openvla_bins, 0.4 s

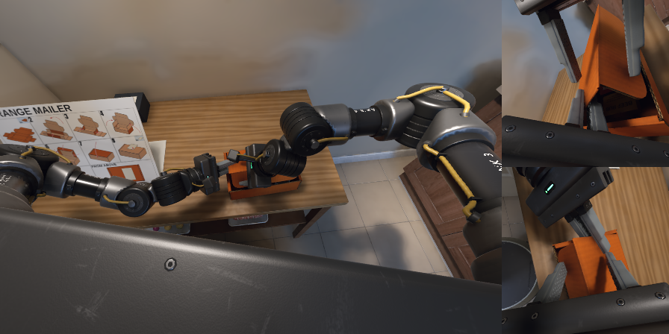R -24 12 617, -45 14 88, -7 -99 12, 63. L -55 -10 651, 76 -32 56, 6 90 44, 7. Base. Head 8 60. Camera 1481, 0 -50 -87

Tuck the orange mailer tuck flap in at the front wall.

128 136 138 122 128 127 152 128 136 135 162 126 130 11 128 128 128 128 128
